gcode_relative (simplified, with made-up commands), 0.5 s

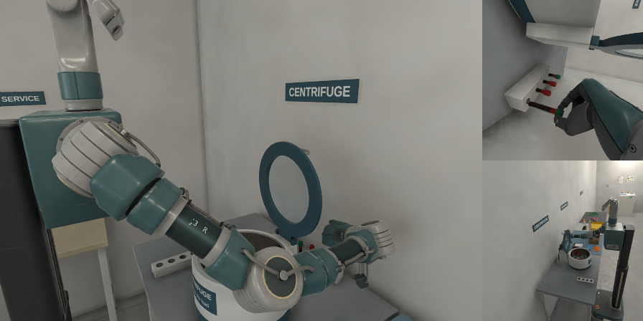R 680 -133 139, 71 41 -57, -51 86 -1, 4, tips 15 33 124, 16 58 126, 7 45 63, -10 42 56, -22 42 51. Base. Camera 59 -653 605, 46 85 -25, 87 -48 -3

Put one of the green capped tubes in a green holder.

G91 G1 X-77.1 Y-76.6 Z59.4 A0.0 B0.0 C0.0 S0.0
